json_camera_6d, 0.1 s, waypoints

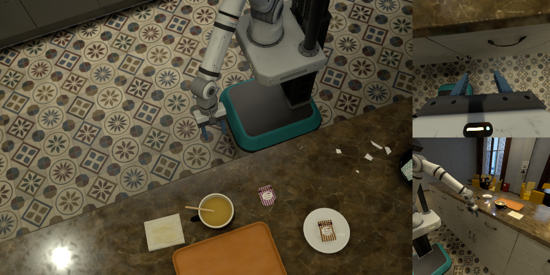R 32 -14 1697, 18 69 70, -94 32 -7, 59. Camera 1750, -7 -43 -90
{"arm": {"position": [0.032, -0.014, 1.697], "rotation": [0.276, 0.651, -0.707, -0.944, 0.323, -0.070], "gripper": 0.059}}

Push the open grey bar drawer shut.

{"done": true}
